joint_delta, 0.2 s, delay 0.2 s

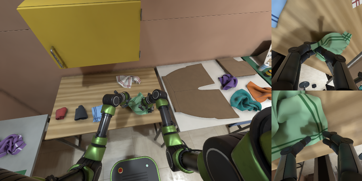R joints 0 2 95 38 -85 108, 500 -154 809, 0 0 -100, -30 -95 0, 30, tips 0 -24 145, 12 23 147, -12 23 146. L joints -21 4 102 25 -60 143, 540 -8 881, 18 -12 -98, 58 -79 20, 0, tips 0 5 143, 12 -6 145, -12 -6 145. Torso joints 658. Base. Head -9 54. Camera 105 -11 1654, 57 -9 -82, -15 -99 0

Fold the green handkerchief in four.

R504509473507493463501t500500500i500500500m500500500 Lt500495498i500504498m500505498 B500500500 E500500
